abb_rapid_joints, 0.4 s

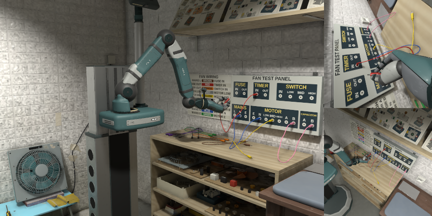R joints -67 33 132 -65 140, 275 540 268, -2 95 31, 66 25 -71, 1, tips 17 36 124, 16 58 125, 7 45 64. Torso joints 660. Base. Camera 1320 -799 457, -77 63 -14, 64 77 -1
MoveAbsJ [-67.3,32.9,131.8,-64.5,140.0], vmax, fine, tool0;
g_MoveTo 0.7;
Set_thumb [16.7,35.7,123.6];
Set_index [16.2,57.9,124.5];
Set_middle [6.8,44.9,63.8];
Set_torso [660.2];
Set_base [0.0,0.0,0.0];

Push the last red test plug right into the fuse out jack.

MoveAbsJ [-67.3,18.6,129.2,-38.3,138.9], vmax, fine, tool0;
g_MoveTo 0.0;
Set_thumb [17.1,39.9,122.6];
Set_index [16.9,52.7,123.3];
Set_middle [6.8,44.7,63.2];
